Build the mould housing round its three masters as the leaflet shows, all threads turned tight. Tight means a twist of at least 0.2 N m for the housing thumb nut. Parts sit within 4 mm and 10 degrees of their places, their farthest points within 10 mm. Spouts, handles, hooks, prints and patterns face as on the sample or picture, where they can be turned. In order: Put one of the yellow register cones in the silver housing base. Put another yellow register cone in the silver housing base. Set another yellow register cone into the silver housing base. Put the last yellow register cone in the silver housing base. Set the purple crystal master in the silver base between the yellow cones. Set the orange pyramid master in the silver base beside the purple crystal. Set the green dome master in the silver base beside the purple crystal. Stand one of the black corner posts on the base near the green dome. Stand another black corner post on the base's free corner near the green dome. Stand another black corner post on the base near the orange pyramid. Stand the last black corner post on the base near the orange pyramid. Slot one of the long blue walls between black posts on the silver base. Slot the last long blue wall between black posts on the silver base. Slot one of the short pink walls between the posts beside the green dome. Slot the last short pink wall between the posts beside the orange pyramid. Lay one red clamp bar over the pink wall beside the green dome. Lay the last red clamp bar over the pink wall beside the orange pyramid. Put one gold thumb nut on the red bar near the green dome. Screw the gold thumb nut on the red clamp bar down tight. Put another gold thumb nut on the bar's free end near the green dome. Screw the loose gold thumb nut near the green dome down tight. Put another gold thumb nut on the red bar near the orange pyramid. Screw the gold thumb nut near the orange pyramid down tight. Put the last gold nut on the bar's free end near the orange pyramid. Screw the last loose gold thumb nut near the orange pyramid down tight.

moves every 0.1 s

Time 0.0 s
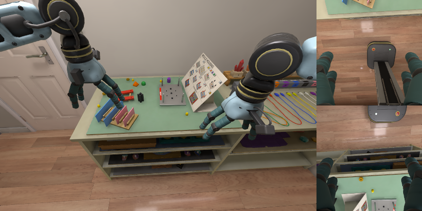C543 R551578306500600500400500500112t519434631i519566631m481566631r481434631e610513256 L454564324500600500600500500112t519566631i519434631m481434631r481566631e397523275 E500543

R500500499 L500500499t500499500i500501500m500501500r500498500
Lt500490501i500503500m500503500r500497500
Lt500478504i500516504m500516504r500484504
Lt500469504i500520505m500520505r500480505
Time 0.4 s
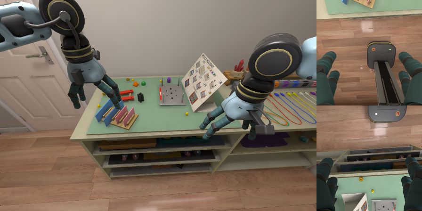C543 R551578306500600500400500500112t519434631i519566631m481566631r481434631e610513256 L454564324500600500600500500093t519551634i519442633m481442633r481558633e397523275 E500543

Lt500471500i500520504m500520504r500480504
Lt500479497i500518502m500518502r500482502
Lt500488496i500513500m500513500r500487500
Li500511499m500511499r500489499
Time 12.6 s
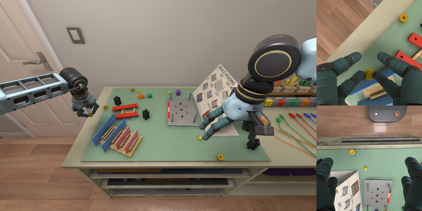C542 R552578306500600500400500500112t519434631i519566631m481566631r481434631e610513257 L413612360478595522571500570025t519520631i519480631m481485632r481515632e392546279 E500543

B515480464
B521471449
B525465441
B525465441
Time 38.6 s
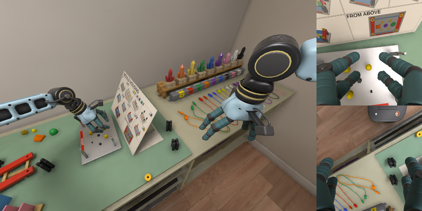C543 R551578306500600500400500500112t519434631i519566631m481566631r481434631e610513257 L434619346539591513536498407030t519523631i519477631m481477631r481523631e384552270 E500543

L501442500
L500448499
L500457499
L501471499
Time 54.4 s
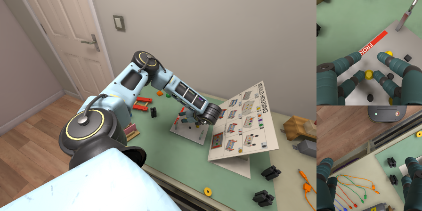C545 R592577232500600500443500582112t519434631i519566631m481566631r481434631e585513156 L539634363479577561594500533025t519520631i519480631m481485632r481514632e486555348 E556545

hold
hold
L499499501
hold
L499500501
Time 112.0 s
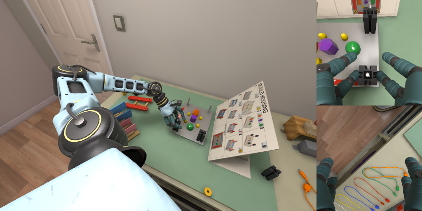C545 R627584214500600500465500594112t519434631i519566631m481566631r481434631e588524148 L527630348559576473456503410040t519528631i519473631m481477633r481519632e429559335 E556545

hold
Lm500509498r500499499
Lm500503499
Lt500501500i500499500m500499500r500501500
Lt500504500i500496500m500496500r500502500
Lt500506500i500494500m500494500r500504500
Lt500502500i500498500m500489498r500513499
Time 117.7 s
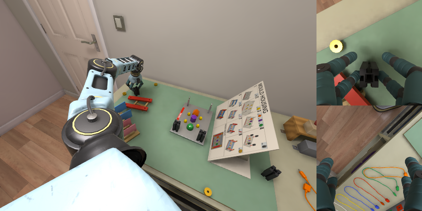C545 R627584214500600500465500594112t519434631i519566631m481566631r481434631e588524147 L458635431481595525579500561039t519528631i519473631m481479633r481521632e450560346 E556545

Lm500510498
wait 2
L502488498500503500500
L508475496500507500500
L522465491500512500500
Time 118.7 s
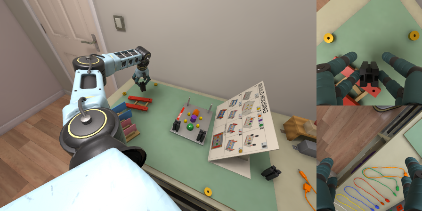C545 R627584214500600500465500594112t519434631i519566631m481566631r481434631e588524148 L475620425487595529592500539039t519528631i519473631m481479633r481521633e443556344 E556545

L559481477500521500500
L560484476499521500500
Re500499501 L560485476499521499500e516494506
L561486476499521499500
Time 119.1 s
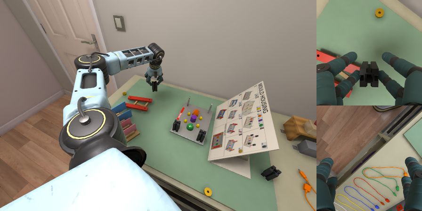C545 R627584214500600500465500594112t519434631i519566631m481566631r481434631e588524147 L493614418494595531598501517039t519528631i519473631m481479633r481521633e446554345 E556545

L560487477500520499500
L560489476500520500500
L560490476500520500500
L561492476500521500500
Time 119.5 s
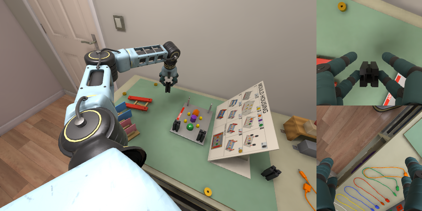C545 R627584214500600500465500594112t519434631i519566631m481566631r481434631e588524147 L518610409503595531599501489039t519528631i519473631m481479633r481521633e454552347 E556545

L561493476499521499500
L561495476499521499500
L558497477500520499500
L549500481500517499500
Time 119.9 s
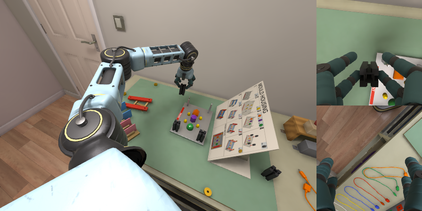C545 R627584214500600500465500594112t519434631i519566631m481566631r481434631e588524147 L540608401511595529593500464039t519528631i519473631m481479633r481521633e466551349 E556545

L537502485500513499500
L521503491500508500500
hold
hold
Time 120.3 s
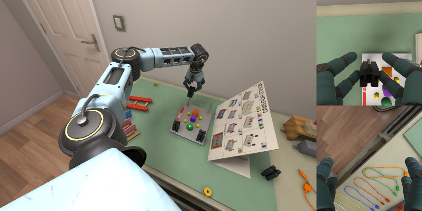C545 R627584213500600500465500594112t519434631i519566631m481566631r481434631e588524147 L550609397514595527588501453039t519528631i519473631m481479633r481521633e473552350 E556545

L499499500500500499500
hold
L499499499
hold
L499499499
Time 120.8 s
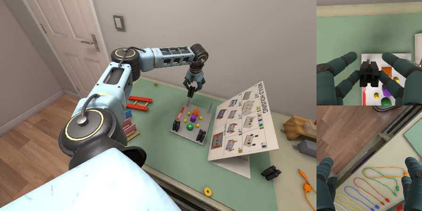C545 R627584213500600500465500594112t519434631i519566631m481566631r481434631e588524147 L550609397515595527588500453039t519528631i519473631m481479633r481521633e473552350 E556545

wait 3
L498499500
hold
hold
L499499499
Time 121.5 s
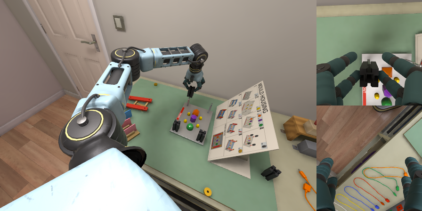C545 R627584213500600500465500594112t519434631i519566631m481566631r481434631e588524147 L550609398515595527588500453039t519528631i519473631m481479633r481521633e472552350 E556545

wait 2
L499501500501499501500
L499502500e506496500
L499505500e505497500
L500506500500499500500e505500500
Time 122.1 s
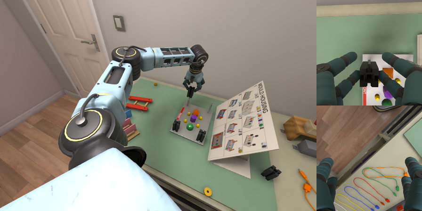C545 R627584213500600500465500594112t519434631i519566631m481566631r481434631e588524147 L550610398514595528589501454039t519528631i519473631m481479633r481521633e473551349 E556545

L499507499
L499508499
L499509499
L499510499
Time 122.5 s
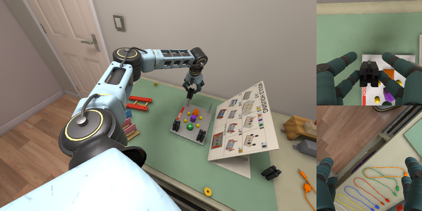C545 R627584213500600500465500594112t519434631i519566631m481566631r481434631e588524147 L550613398513595528589501454039t519528631i519473631m481479633r481521633e474552350 E556545

L499510499
L499509499
L499509499
L499510499
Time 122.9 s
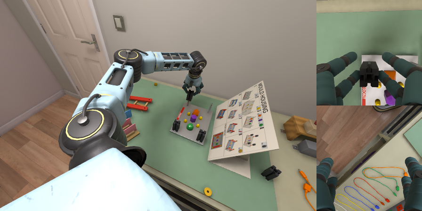C545 R627584213500600500465500594112t519434631i519566631m481566631r481434631e588524147 L550617398513595528589501454039t519528631i519473631m481479633r481521633e474553350 E556545

L499514499
L499516499
L499518500
L499519499
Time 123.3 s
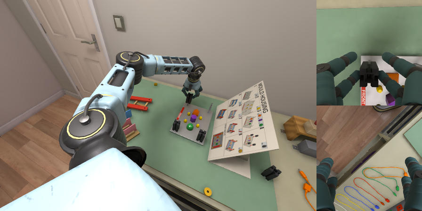C545 R627584213500600500465500594112t519434631i519566631m481566631r481434631e588524147 L550623398513595528589501454039t519528631i519473631m481479633r481521633e475555350 E556545

L499518499
L499517499
L500514499
L500511499
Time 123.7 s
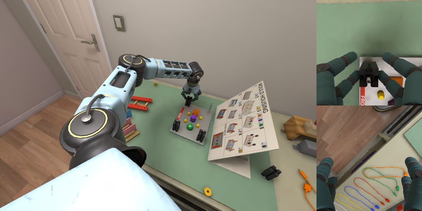C545 R627584213500600500465500594112t519434631i519566631m481566631r481434631e588524147 L550629398513595528589501454039t519528631i519473631m481479633r481521633e476557349 E556545

L499507499
L499503499
hold
L499500499
hold
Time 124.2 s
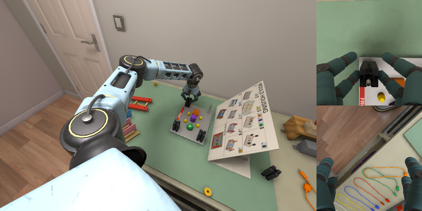C545 R627584213500600500465500594112t519434631i519566631m481566631r481434631e588524147 L550631398513595528589501454039t519528631i519473631m481479633r481521633e476558349 E556545

hold
Lm500505499r500495499
Lm500499500r500499500
Lt500502500i500498500m500498500r500502500
Lt500505500i500495500m500496500r500504500
Lt500505500i500495500m500489499r500512499
Lt500501500i500498500m500490498r500511498
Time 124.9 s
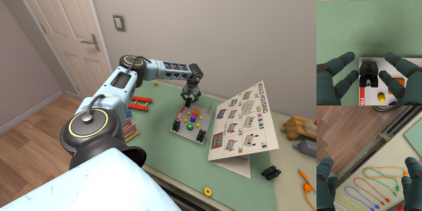C545 R627584213500600500465500594112t519434631i519566631m481566631r481434631e588524147 L550631398513595528589501454047t519532631i519469631m481471633r481528633e476558349 E556545

Lm500494498r500506498
Lm500499499
L499494499r500499500
L499485499m500501500r500499500
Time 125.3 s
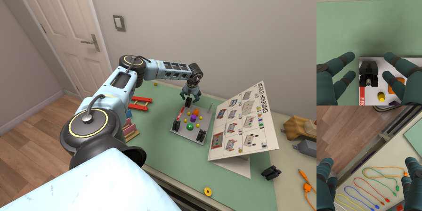C545 R627584213500600500465500594112t519434631i519566631m481566631r481434631e588524147 L550630398513595528589501454046t519531631i519469631m481468631r481531631e476558349 E556545

L500472499
L500459499m500501500
L500455499
L499460499
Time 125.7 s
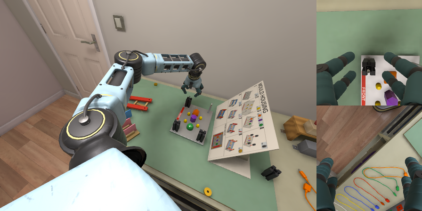C545 R627584213500600500465500594112t519434631i519566631m481566631r481434631e588524147 L550617398514595528589501454046t519531631i519469631m481469631r481531631e474554350 E556545

L499472499
L499485499
hold
hold
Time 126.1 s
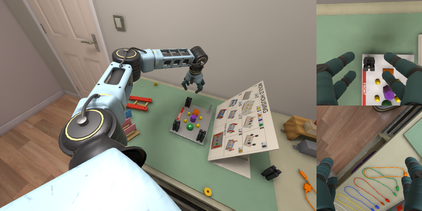C545 R627584214500600500465500594112t519434631i519566631m481566631r481434631e588524147 L550611398513595528589501454046t519531631i519469631m481469631r481531631e473552350 E556545

hold
B500497500
B500487500
B499473500
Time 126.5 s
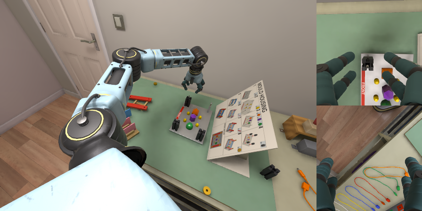C545 R627583213500600499465501594112t519434631i519566631m481566631r481434631e588524147 L550612397514595527589500454046t519531631i519469631m481469631r481531631e474552349 E556545

L502497496 B499460500
B499450499
B499443499
B499441499
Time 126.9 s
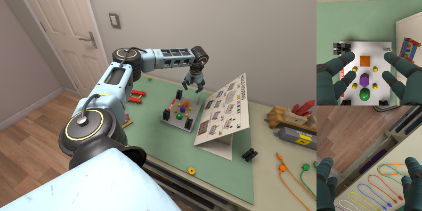C545 R627584213500600500465500594112t519434631i519566631m481566631r481434631e586524150 L550611398513595528589501454046t519531631i519469631m481469631r481531631e471552353 E556545

B499442500
B499447500
B499455500
B499466499
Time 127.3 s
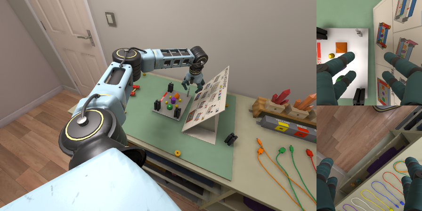C545 R627584214499600500465499594112t519434631i519566631m481566631r481434631e586524150 L550611398513595528589501454046t519531631i519469631m481469631r481531631e471552352 E556545

L498501502500500500500 B499480500
B500493500
hold
hold
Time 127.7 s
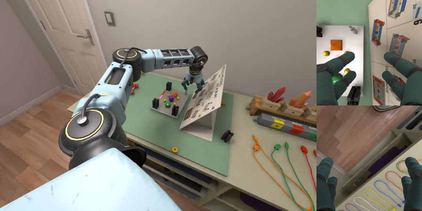C545 R627584214500600500465500594112t519434631i519566631m481566631r481434631e588524147 L550612398513595528589501454046t519531631i519469631m481469631r481531631e474552349 E556545

hold
hold
hold
hold
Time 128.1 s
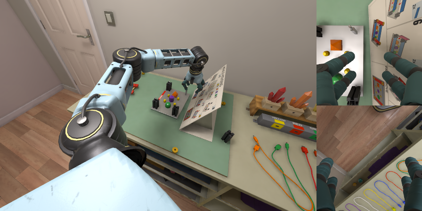C545 R627584214500600500465500594112t519434631i519566631m481566631r481434631e588524148 L550611398513595528589501454046t519531631i519469631m481469631r481531631e473552350 E556545

hold
L499485500500497500500t500499500i500501500m500501500r500499500
L499469499501494499500t500496499i500506499m500506499r500494499
L501451497502490499500t500499500i500501500m500501500r500499500
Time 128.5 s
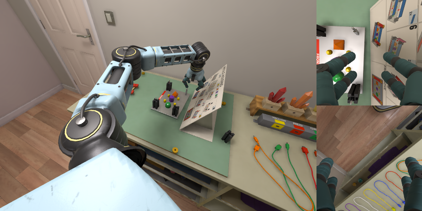C545 R627584213500600500465500594112t519434631i519566631m481566631r481434631e588524147 L550605398512595529591501458041t519529631i519472631m481472631r481528631e474551349 E556545

L501442495503488499500
L504438492503487499500
L506439487502486499500m500499500
L513450476502486499500
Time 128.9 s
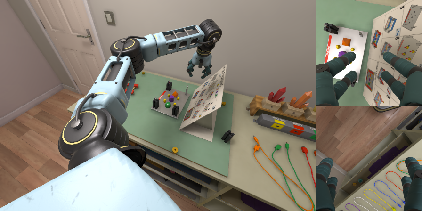C545 R627584214500600500465500594112t519434631i519566631m481566631r481434631e588524147 L552584395509594534596500474043t519530631i519471631m481471631r481529631e476544349 E556545

L521463465503486500500
L528479454503487500500
L532490447503487500500e532489492
L533497444502487499500e534489490
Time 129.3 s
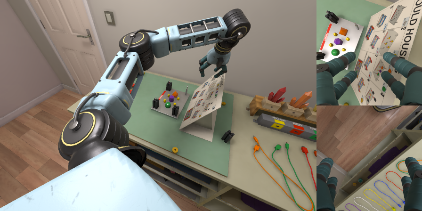C545 R627584214500600500465500594112t519434631i519566631m481566631r481434631e588524147 L562576379503592538600501490043t519530631i519470631m481470631r481529631e484540347 E556545

L533499444502486500500
L532500444502486500500
L532500444503487500500
L533500444503487500500
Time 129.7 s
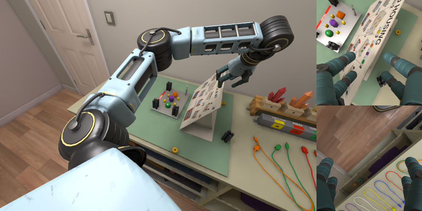C545 R627584214500600500465500594112t519434631i519566631m481566631r481434631e588524147 L572576362497591541600501505043t519530631i519470631m481470631r481529631e498537342 E556545

L532502446502487500500
L529512450502487500500
L524525458502487499500
L517542470503487500500
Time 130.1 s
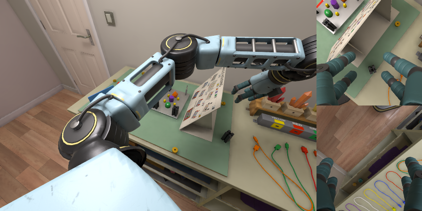C545 R627584214500600500465500594112t519434631i519566631m481566631r481434631e587524148 L584582342489590543597501524043t519530631i519470631m481470631r481529631e513537333 E556545

L510554482503487500500
L505562490502487500500
L503563494502487500500
L501564496502487500500
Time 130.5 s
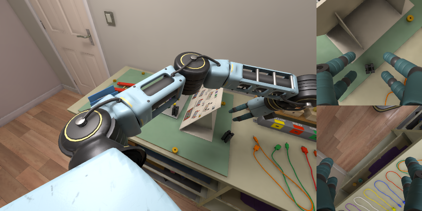C545 R627584214500600500465500594112t519434631i519566631m481566631r481434631e587524148 L587601339482588543593501538043t519530631i519470631m481470631r481529631e521547328 E556545

L500562497503487500500
L500552499502489500500
L499539499502492500500
L498523500
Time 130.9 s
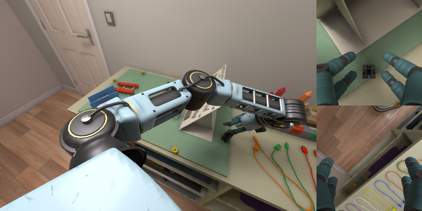C545 R627584214500600500465500594112t519434631i519566631m481566631r481434631e587524148 L587622338474587543586500551043t519530631i519470631m481470631r481529631e526557322 E556545

L498510500
hold
hold
hold
L498506501500499500500t500497499i500504499m500504499r500496499
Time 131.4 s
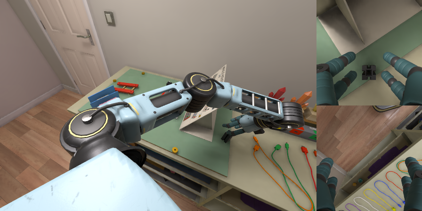C545 R627584214500600500465500594112t519434631i519566631m481566631r481434631e587524148 L587623338474587543586500551043t519530631i519470631m481470631r481529631e526559321 E556545

L498514501t500493499i500510498m500510498r500490498
L498520501t500497499i500504499m500504499r500496499
L498521500t500501501i500498501m500498501r500502501
L498518500t500503501i500496501
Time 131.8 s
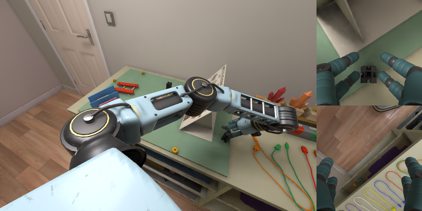C545 R627584214500600500465500594112t519434631i519566631m481566631r481434631e587524148 L587629338474586543585500552035t519526631i519475630m481475630r481524630e527562320 E556545

L498515500
L499510500
L499506500i500499500
L498503500
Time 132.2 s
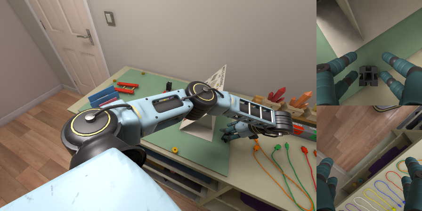C545 R627584214500600500465500594112t519434631i519566631m481566631r481434631e587524148 L587634338474586543585500552039t519528631i519473631m481472631r481528631e527565318 E556545

hold
hold
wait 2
Lm500508500r500492500
Lm500510500r500490500
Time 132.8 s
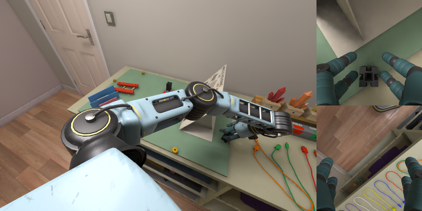C545 R627584214500600500465500594112t519434631i519566631m481566631r481434631e587524148 L587634338474586543585500552040t519528631i519472631m481472631r481528631e527565318 E556545

Lm500510500r500490500
hold
Lm500510498r500490498
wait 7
L498500501
hold
hold
L498488500499502500500
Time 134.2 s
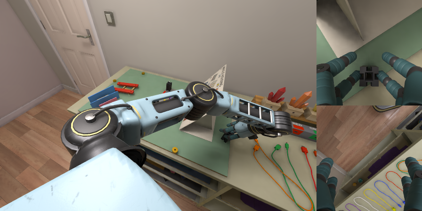C545 R627584214500600500465500594112t519434631i519566631m481566631r481434631e587524148 L587634338474587543585500552040t519528631i519472631m481479632r481521632e527565319 E556545

L498473501499504500500
L498455502500506500500
L499444504500509500500
L499437507500510500500
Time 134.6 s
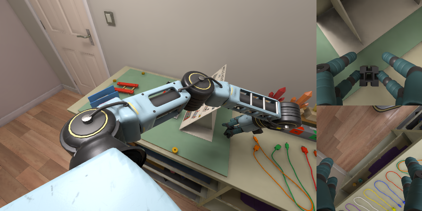C545 R627584214500600500465500594112t519434631i519566631m481566631r481434631e587524147 L587621339477587544589500546040t519528631i519472631m481479632r481521632e525557323 E556545

L500436511500511500500
L500437515500511500500
L500438519500511500500
L500440524500511500500
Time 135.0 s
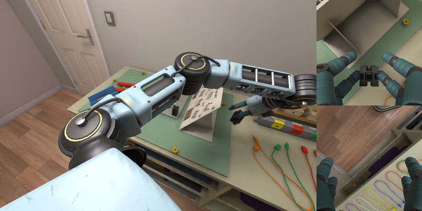C545 R627584214500600500465500594112t519434631i519566631m481566631r481434631e587524148 L588601343483587547594500535040t519528631i519472631m481479632r481521632e520546328 E556545

L500442529500511500500
L499445535500510500500
L498449539500510500500
L496454544501511500500
